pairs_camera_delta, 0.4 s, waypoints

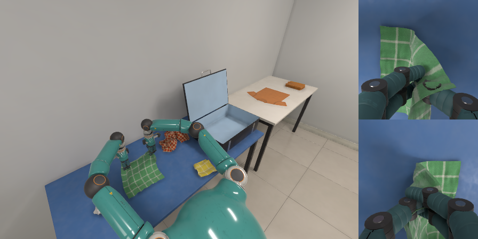R -190 225 1168, 2 83 56, 65 42 -64, 0, tips 0 8 141, 12 -6 142, -12 2 147. L -334 295 1067, 1 82 57, -64 -43 64, 0, tips 0 1 144, 12 0 147, -12 -3 147. Base. Camera 1011, -1 -83 -56

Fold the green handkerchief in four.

R: position x=-1 y=+0 z=-1 rotation rx=+0.0 ry=-0.1 rz=+0.0 thumb thumb_x=+0 thumb_y=+20 thumb_z=-16 index index_x=+0 index_y=-14 index_z=-9 middle middle_x=+0 middle_y=-27 middle_z=-17 | L: position x=-1 y=+0 z=-1 rotation rx=-0.1 ry=-0.1 rz=+0.1 thumb thumb_x=+0 thumb_y=-30 thumb_z=-22 index index_x=+0 index_y=+26 index_z=-17 middle middle_x=+0 middle_y=+26 middle_z=-16 | base forward=-1 left=-2 turn_left=+0.0
